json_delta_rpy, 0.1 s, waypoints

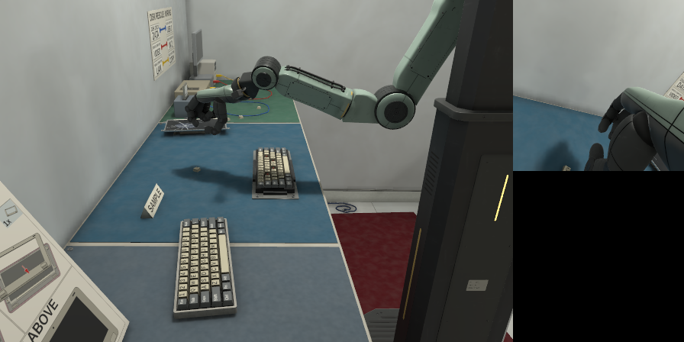R 197 676 131, 6 34 -94, 49 81 32, 11, tips 22 35 129, 23 78 131, 8 52 89, -13 48 80. Base. Camera -941 527 505, 91 -1 -41, -1 -100 0

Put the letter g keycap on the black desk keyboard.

{"arm": {"position": {"x": 0.0, "y": 0.0, "z": -20.0}, "thumb": {"thumb_x": 0.0, "thumb_y": -0.2, "thumb_z": 0.8}, "index": {"index_x": 0.1, "index_y": -0.6, "index_z": -0.3}, "middle": {"middle_x": 0.0, "middle_y": 0.2, "middle_z": -0.3}, "ring": {"ring_x": 0.0, "ring_y": 0.3, "ring_z": 0.1}}, "base": {"forward": -0.3, "left": 0.0, "turn_left": 0.0}}
